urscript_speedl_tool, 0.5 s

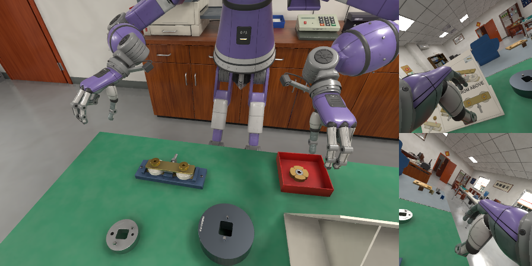R -303 341 487, -24 91 -35, -63 -42 -66, 61, tips 15 9 124, 24 84 125, 6 84 125, -10 41 65. L 259 362 333, -7 91 -41, -2 41 91, 66, tips 15 -6 124, 24 -87 126, 6 -87 125, -10 -40 66. Base. Camera 534, -3 65 76, 100 5 0

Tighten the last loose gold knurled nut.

halt
